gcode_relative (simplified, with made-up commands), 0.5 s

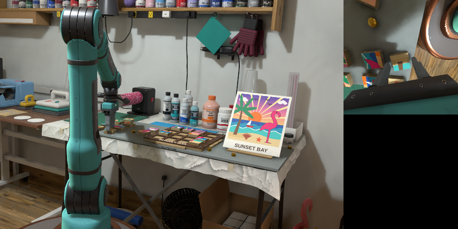R 329 345 47, 0 0 -100, -71 -70 0, 58. Camera -438 -1140 440, 60 78 -19, 80 -60 5

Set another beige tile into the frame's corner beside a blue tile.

G91 G1 X0.0 Y0.0 Z-4.8 A-0.1 B0.1 C0.0 S37.8
